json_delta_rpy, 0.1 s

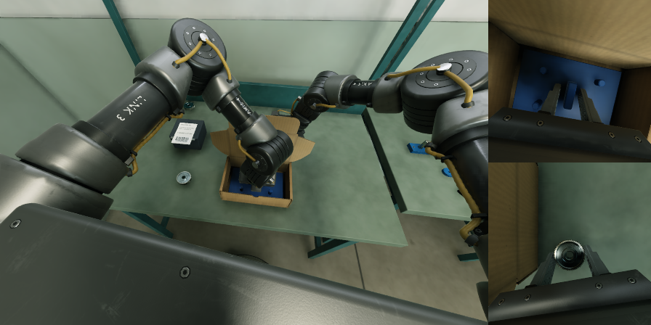R 598 -15 52, -11 31 -94, 94 34 0, 54. L 437 43 30, 34 3 -94, 10 -100 0, 35. Base. Camera 121 17 609, 55 13 -82, 23 -97 0

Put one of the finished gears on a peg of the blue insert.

{"right": {"position": {"x": -0.4, "y": -12.9, "z": 18.5}, "rotation": {"roll": 0.1, "pitch": -0.1, "yaw": -2.4}, "grip": 0.40}, "left": {"position": {"x": 0.1, "y": -0.3, "z": 3.7}}}
